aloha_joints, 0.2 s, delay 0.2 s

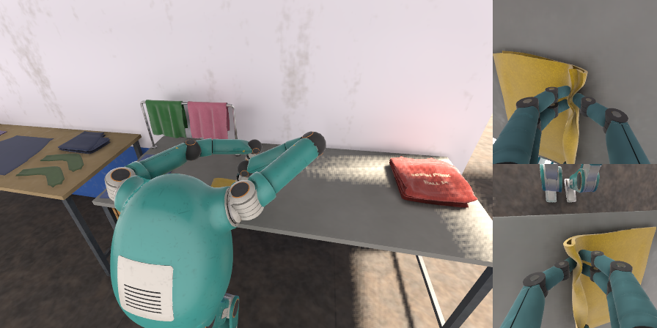R joints 122 69 -110 140 81 -46 6, 331 -104 840, 1 27 -96, 0 96 27, 0, tips 0 -5 145, 12 13 147, -12 12 147. L joints 116 4 -85 47 -90 95 -22, 511 -102 841, 0 26 -96, 1 -96 -26, 2, tips 0 5 144, 12 -14 146, -12 -14 146. Torso joints 413. Base. Camera -527 -425 1683, 80 24 -55, 25 -97 -6
[2.026, 0.073, -1.477, 0.829, -1.563, 1.666, -0.386, 0.01, 0.000, 0.005, 0.144, 0.012, -0.014, 0.146, -0.012, -0.014, 0.146, 2.133, 1.213, -1.920, 2.451, 1.415, -0.809, 0.110, 0.00, 0.000, -0.005, 0.145, 0.012, 0.013, 0.147, -0.012, 0.012, 0.147, 0.413, 0.000, 0.000, 0.000]

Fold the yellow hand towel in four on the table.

[2.092, 0.177, -1.410, 0.948, -1.511, 1.708, -0.356, 0.00, 0.000, -0.005, 0.139, 0.012, -0.004, 0.142, -0.012, -0.005, 0.143, 2.280, 1.232, -1.829, 2.452, 1.672, -0.935, 0.040, 0.00, 0.000, 0.008, 0.139, 0.012, 0.002, 0.142, -0.012, 0.001, 0.142, 0.413, 0.000, 0.000, 0.000]
